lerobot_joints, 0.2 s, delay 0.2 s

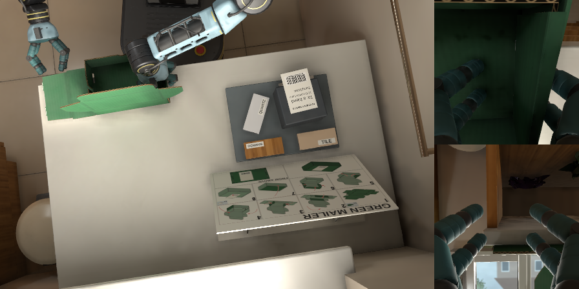R joints -32 15 4 85 -44 18 -37, 374 -301 765, 88 18 -44, -20 98 0, 47, tips 19 -31 131, 19 32 131, -19 31 131, -19 -31 131. L joints 49 14 -85 78 51 -82 -12, 412 31 820, -1 7 -100, -20 98 7, 46, tips 19 31 131, 19 -31 131, -19 -32 131, -19 31 131. Torso joints 811. Base. Camera 752 208 2134, -12 0 -99, -3 100 0
{"right_j1.pos": -32.5, "right_j2.pos": 14.8, "right_j3.pos": 3.9, "right_j4.pos": 85.5, "right_j5.pos": -44.0, "right_j6.pos": 18.0, "right_j7.pos": -37.1, "right_grip.pos": 42, "right_thumb_x.pos": 18.8, "right_thumb_y.pos": -31.5, "right_thumb_z.pos": 130.8, "right_index_x.pos": 18.6, "right_index_y.pos": 31.5, "right_index_z.pos": 130.8, "right_middle_x.pos": -18.6, "right_middle_y.pos": 30.8, "right_middle_z.pos": 131.3, "right_ring_x.pos": -18.6, "right_ring_y.pos": -31.3, "right_ring_z.pos": 131.1, "left_j1.pos": 49.0, "left_j2.pos": 14.0, "left_j3.pos": -84.6, "left_j4.pos": 78.0, "left_j5.pos": 50.8, "left_j6.pos": -81.6, "left_j7.pos": -12.1, "left_grip.pos": 41, "left_thumb_x.pos": 18.6, "left_thumb_y.pos": 31.5, "left_thumb_z.pos": 130.6, "left_index_x.pos": 18.6, "left_index_y.pos": -31.1, "left_index_z.pos": 130.9, "left_middle_x.pos": -18.6, "left_middle_y.pos": -31.5, "left_middle_z.pos": 131.0, "left_ring_x.pos": -18.6, "left_ring_y.pos": 31.3, "left_ring_z.pos": 131.4, "t1.pos": 810.6, "forward.pos": 0.0, "left.pos": 0.0, "turn_left.pos": 0.0}

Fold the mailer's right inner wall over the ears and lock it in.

{"right_j1.pos": -28.7, "right_j2.pos": 16.9, "right_j3.pos": 0.7, "right_j4.pos": 84.7, "right_j5.pos": -44.3, "right_j6.pos": 14.5, "right_j7.pos": -34.5, "right_grip.pos": 42, "right_thumb_x.pos": 18.8, "right_thumb_y.pos": -31.7, "right_thumb_z.pos": 130.9, "right_index_x.pos": 18.6, "right_index_y.pos": 31.8, "right_index_z.pos": 131.1, "right_middle_x.pos": -18.6, "right_middle_y.pos": 31.6, "right_middle_z.pos": 131.0, "right_ring_x.pos": -18.6, "right_ring_y.pos": -31.3, "right_ring_z.pos": 131.4, "left_j1.pos": 48.9, "left_j2.pos": 12.8, "left_j3.pos": -85.1, "left_j4.pos": 75.9, "left_j5.pos": 50.5, "left_j6.pos": -81.6, "left_j7.pos": -12.2, "left_grip.pos": 50, "left_thumb_x.pos": 18.6, "left_thumb_y.pos": 31.8, "left_thumb_z.pos": 130.8, "left_index_x.pos": 18.6, "left_index_y.pos": -41.1, "left_index_z.pos": 132.9, "left_middle_x.pos": -18.6, "left_middle_y.pos": -35.6, "left_middle_z.pos": 132.0, "left_ring_x.pos": -18.6, "left_ring_y.pos": 31.2, "left_ring_z.pos": 131.4, "t1.pos": 810.0, "forward.pos": 0.0, "left.pos": 0.0, "turn_left.pos": 0.0}
